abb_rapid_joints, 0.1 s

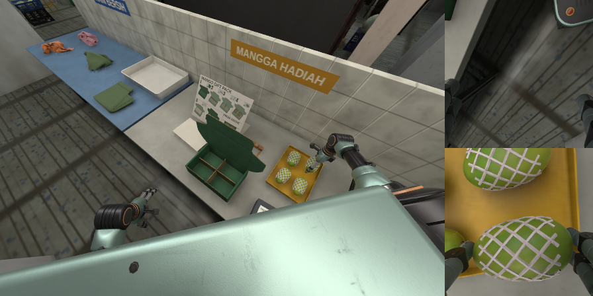R joints 1 46 61 49 -71 38, 371 -600 81, 0 0 -100, 51 -86 0, 97, tips 0 -57 146, 12 57 147, -12 55 148. L joints -33 15 132 10 -81 -7, 307 271 168, 29 0 -96, -91 30 -28, 126, tips 0 75 145, 12 -74 147, -12 -74 147. Torso joints 926. Base. Head -12 58. Camera 120 -17 853, 52 -11 -85, -21 -98 0
T_ROB_R: MoveAbsJ [1.2,46.1,61.3,49.1,-71.4,37.9], vmax, fine, tool0;
T_ROB_R: g_MoveTo 96.6;
T_ROB_R: Set_thumb [0.0,-57.4,146.2];
T_ROB_R: Set_index [11.5,57.3,146.8];
T_ROB_R: Set_middle [-11.5,55.3,147.5];
T_ROB_L: MoveAbsJ [-33.5,15.1,131.8,9.7,-80.5,-7.1], vmax, fine, tool0;
T_ROB_L: g_MoveTo 126.1;
T_ROB_L: Set_thumb [0.0,75.1,145.4];
T_ROB_L: Set_index [11.5,-74.1,146.5];
T_ROB_L: Set_middle [-11.5,-74.0,146.5];
Set_torso [926.5];
Set_base [0.0,0.0,0.0];
Set_head [-12.1,58.1];

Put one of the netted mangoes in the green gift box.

T_ROB_R: MoveAbsJ [-8.2,51.3,78.5,53.0,-74.6,36.6], vmax, fine, tool0;
T_ROB_R: g_MoveTo 81.6;
T_ROB_R: Set_thumb [0.0,-47.4,147.0];
T_ROB_R: Set_index [11.5,49.2,147.8];
T_ROB_R: Set_middle [-11.5,49.3,148.3];
T_ROB_L: MoveAbsJ [-33.4,15.3,131.7,9.8,-80.5,-7.0], vmax, fine, tool0;
T_ROB_L: Set_middle [-11.5,-74.1,146.5];
Set_base [0.0,0.2,0.0];
